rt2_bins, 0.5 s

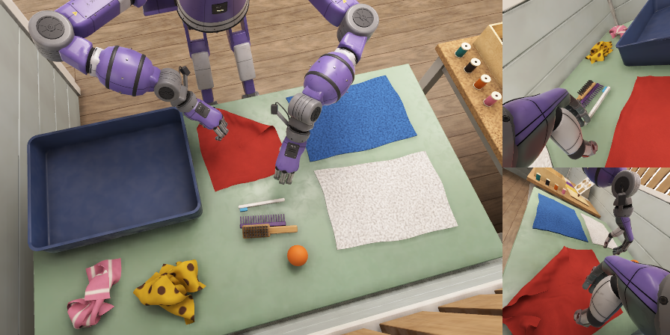R 424 -117 83, 0 1 -100, 61 79 0, 40, tips 15 19 124, 21 74 125, 4 75 125, -13 75 122. L 618 57 81, 0 0 -100, -85 53 0, 35, tips 14 -22 124, 21 -72 125, 4 -72 125, -13 -73 122. Base. Camera 955 -135 1040, -36 10 -93, 25 97 1

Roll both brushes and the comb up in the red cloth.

0 199 124 126 128 128 120 148 128 128 128 128 128 128 128 128 128 128 128 128 115 144 123 129 128 78 163 128 128 128 128 128 128 128 128 128 128 128 128 128 128 128
